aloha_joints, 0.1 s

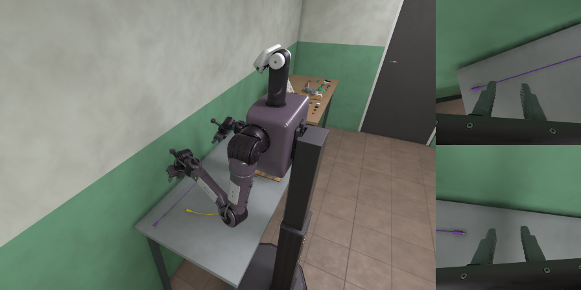R joints -5 12 -2 113 -5 -71 -2, 540 -263 234, 60 -10 -79, 16 -96 24, 36. L joints 0 10 -14 113 -1 -84 -6, 518 175 233, 47 3 -88, -34 -91 -22, 36. Torso joints 909. Base. Camera -237 846 1095, 47 -69 -56, -84 -54 -4
[-0.002, 0.172, -0.244, 1.968, -0.017, -1.461, -0.104, 0.32, -0.086, 0.204, -0.038, 1.970, -0.081, -1.234, -0.040, 0.32, 0.909, 0.000, 0.000, 0.000]

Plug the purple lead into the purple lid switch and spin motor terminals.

[0.077, 0.219, -0.235, 1.847, -0.122, -1.535, -0.235, 0.32, 0.033, 0.336, -0.250, 1.868, -0.066, -1.341, -0.075, 0.32, 0.909, 0.000, 0.000, 0.000]
